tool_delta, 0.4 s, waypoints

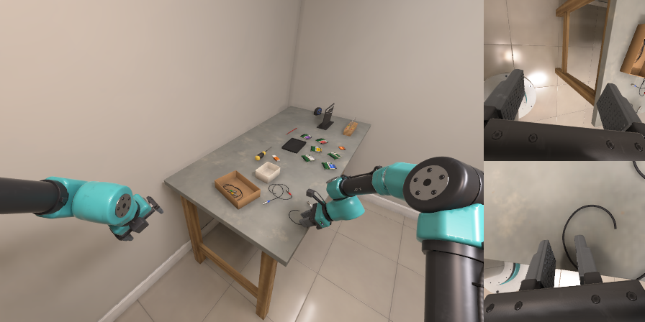R 264 681 560, -63 72 28, 40 0 92, 28. L -290 480 390, -3 88 47, 68 -33 66, 94. Camera 719, 0 56 83, 100 0 0

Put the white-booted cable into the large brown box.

R490500515499500500492 L500500500
